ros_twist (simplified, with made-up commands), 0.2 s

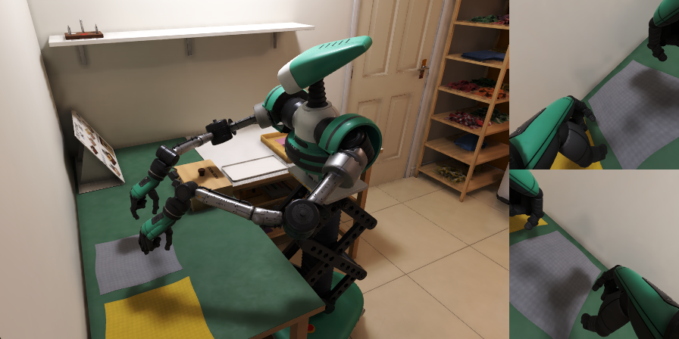R 660 -98 94, 2 0 -100, 99 13 2, 29, tips 15 17 124, 15 77 125, 6 44 74, -10 40 66, -22 39 60. L 659 107 95, 2 1 -100, -99 10 -2, 29, tips 15 -16 124, 15 -78 125, 6 -43 75, -10 -41 66, -21 -39 59. Base. Camera 734 998 815, -36 -81 -47, -91 41 0

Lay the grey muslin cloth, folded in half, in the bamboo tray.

right_twist: {linear: {x: 0.101, y: 0.001, z: -0.063}, angular: {x: 0.00, y: 0.02, z: 0.02}}
right_gripper: {position: 0.029}
right_thumb: {thumb_x: 0.000, thumb_y: 0.000, thumb_z: 0.000}
right_index: {index_x: 0.000, index_y: 0.000, index_z: 0.000}
right_middle: {middle_x: 0.000, middle_y: 0.000, middle_z: 0.000}
right_ring: {ring_x: 0.000, ring_y: 0.000, ring_z: 0.000}
right_little: {little_x: 0.000, little_y: 0.000, little_z: 0.000}
left_twist: {linear: {x: 0.098, y: 0.004, z: -0.060}, angular: {x: 0.00, y: 0.03, z: 0.02}}
left_gripper: {position: 0.029}
left_thumb: {thumb_x: 0.000, thumb_y: 0.000, thumb_z: 0.000}
left_index: {index_x: 0.000, index_y: 0.000, index_z: 0.000}
left_middle: {middle_x: 0.000, middle_y: 0.000, middle_z: 0.000}
left_ring: {ring_x: 0.000, ring_y: 0.000, ring_z: 0.000}
left_little: {little_x: 0.000, little_y: 0.000, little_z: 0.000}
cmd_vel: {linear: {x: 0.000, y: 0.000}, angular: {z: 0.00}}
